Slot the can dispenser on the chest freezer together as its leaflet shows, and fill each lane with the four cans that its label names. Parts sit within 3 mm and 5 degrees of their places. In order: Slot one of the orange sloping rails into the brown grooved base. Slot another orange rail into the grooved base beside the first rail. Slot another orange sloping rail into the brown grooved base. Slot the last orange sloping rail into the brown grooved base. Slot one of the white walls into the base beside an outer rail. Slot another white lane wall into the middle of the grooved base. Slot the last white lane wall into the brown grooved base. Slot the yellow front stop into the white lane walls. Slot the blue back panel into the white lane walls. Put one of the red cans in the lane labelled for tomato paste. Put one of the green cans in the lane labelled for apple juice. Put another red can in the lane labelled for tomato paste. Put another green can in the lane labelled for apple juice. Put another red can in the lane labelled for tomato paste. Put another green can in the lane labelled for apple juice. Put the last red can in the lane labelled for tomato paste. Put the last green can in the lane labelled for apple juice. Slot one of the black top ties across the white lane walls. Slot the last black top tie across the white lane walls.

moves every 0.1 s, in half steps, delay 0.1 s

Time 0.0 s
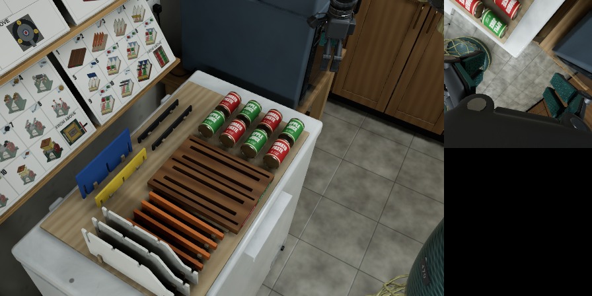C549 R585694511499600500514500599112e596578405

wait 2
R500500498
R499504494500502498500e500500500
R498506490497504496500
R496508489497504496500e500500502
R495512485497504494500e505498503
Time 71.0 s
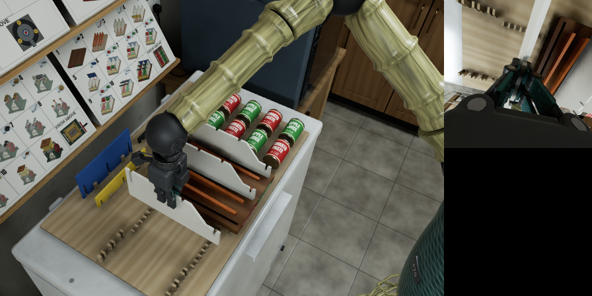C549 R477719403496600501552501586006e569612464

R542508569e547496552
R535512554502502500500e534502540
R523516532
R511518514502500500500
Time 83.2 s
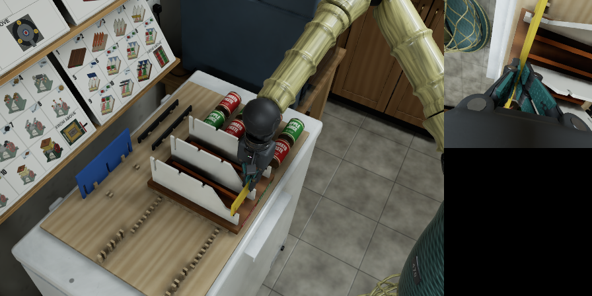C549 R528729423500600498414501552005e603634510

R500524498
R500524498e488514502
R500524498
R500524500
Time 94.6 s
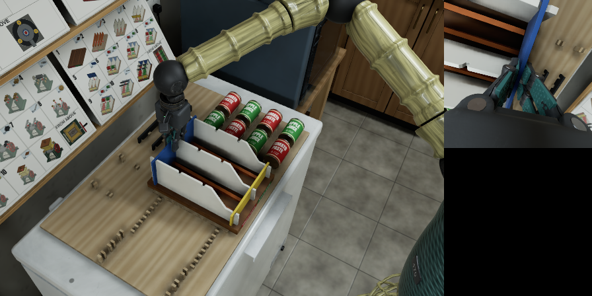C549 R475729455499600500414500552018e582642502

R500498500
hold
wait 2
R500480498
R500458498
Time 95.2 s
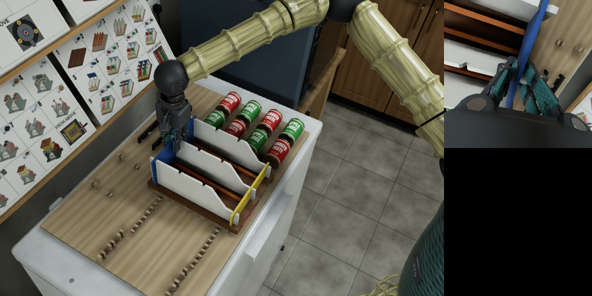C549 R475729455499600499414500552020e582642502

R502442498
R506440499e512482500
R516448501
R536462505500500498540
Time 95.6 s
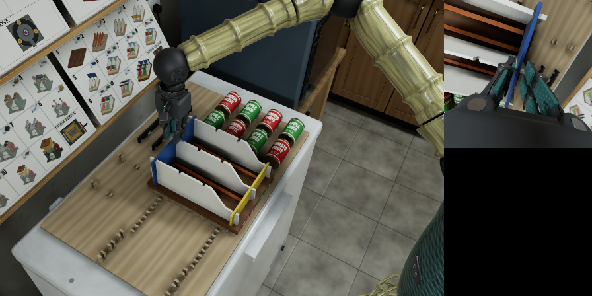C549 R475720455499600499414499552020e585638501

R567482507500500498540
R591496507500500500540e572504547
R602502509500500500526e581512552
R604504510e581516550
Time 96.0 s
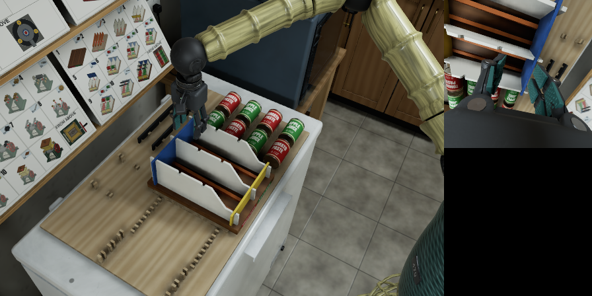C549 R488713456499600499414499552061e596636508

R604506510e582518547
R603506509e582522545
R605504508e584530543
R604506510e583538541
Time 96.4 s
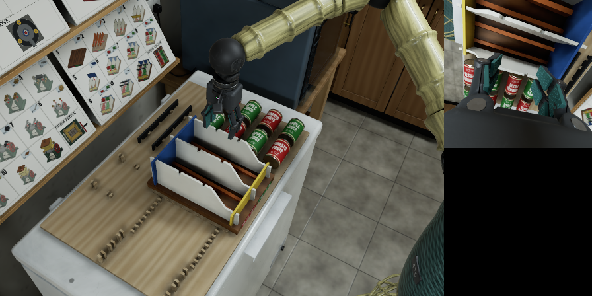C549 R511714459498600499414499552067e615640518

R600520511e579546538
R595532508502500498500e572554535
R591546507
R581554507
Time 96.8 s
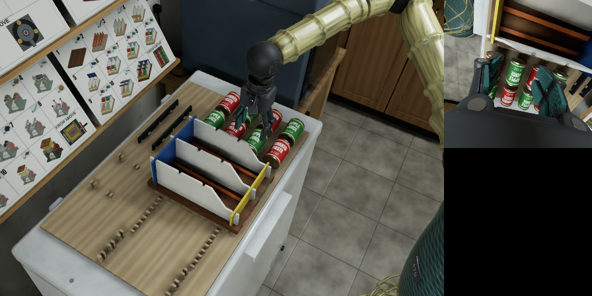C549 R532718461499600500414499552067e633650527

R569552507
R556544505
R539532503
R524518499
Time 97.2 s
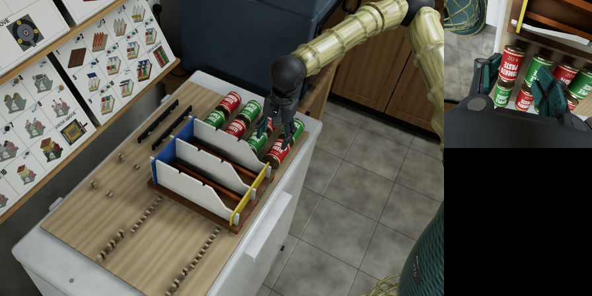C549 R546728462499600500414499552067e645664533

R512508500
R504502499
hold
hold
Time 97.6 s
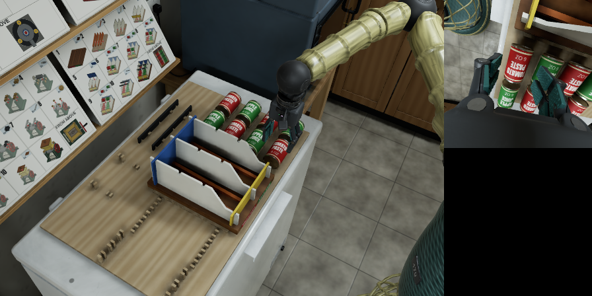C549 R551732463499600500414499552067e648667534

R500518500
R500538502
R500554502
R500558502
